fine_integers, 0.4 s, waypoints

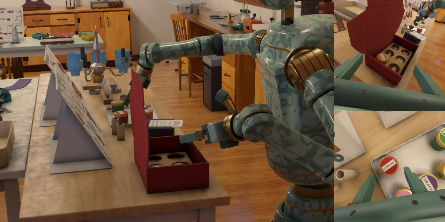R 612 -435 97, 47 -5 -88, -10 -99 1, 62. L 390 294 184, 55 -75 -36, -81 -59 -1, 110. Base. Camera 513 1667 630, -2 -96 -27, -100 3 -3
61178,-43483,9684,30128,-1543,7590,6176,39050,29435,18389,19889,-10286,13808,11000,0,0,0

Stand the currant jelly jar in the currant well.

61436,-43364,9275,30128,-1542,7594,7076,39050,29441,18387,19886,-10288,13814,11000,-1,0,0
